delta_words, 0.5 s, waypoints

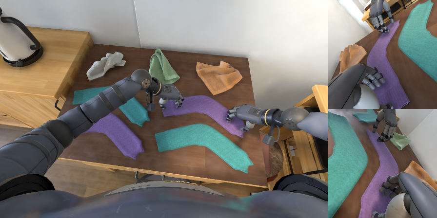R 310 637 265, -1 100 1, -73 -2 69, 45, tips 15 17 124, 21 77 126, 4 77 125, -12 77 122, -27 79 109. L 31 636 354, 2 100 0, -99 2 -17, 45, tips 15 -17 124, 21 -77 126, 4 -77 125, -12 -77 122, -27 -80 109. Base. Head 0 62. Camera 1456, 0 88 47, 100 0 0

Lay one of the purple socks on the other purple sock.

R down 4 open 1t500500500i500500500m500500500r500500500l500500500 L down 8t500501500i500500500m500500500r500500500l500500500
